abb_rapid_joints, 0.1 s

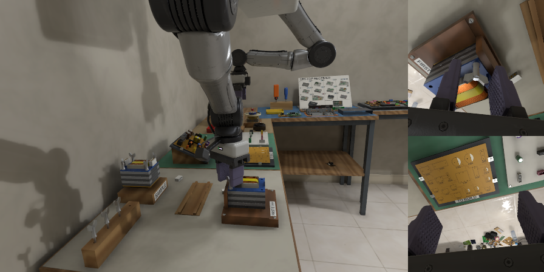R joints -42 9 1 139 7 -97 6, 143 -260 253, 0 0 -100, 1 -100 0, 94. L joints 2 56 -86 114 6 -58 -41, 79 272 107, 0 0 -100, 82 -58 0, 36. Torso joints 656. Base. Camera -59 857 379, 32 -92 -25, -95 -31 -7
T_ROB_R: MoveAbsJ [-41.7,8.5,0.8,139.1,7.0,-96.9,5.7], vmax, fine, tool0;
T_ROB_R: g_MoveTo 94.0;
T_ROB_L: MoveAbsJ [2.0,56.3,-86.0,113.8,6.3,-58.0,-40.8], vmax, fine, tool0;
T_ROB_L: g_MoveTo 36.0;
Set_torso [655.9];
Set_base [0.0,0.0,0.0];

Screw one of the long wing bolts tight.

T_ROB_L: MoveAbsJ [-5.8,55.6,-76.0,113.8,6.9,-58.6,-15.3], vmax, fine, tool0;
Set_base [0.0,-0.1,0.0];
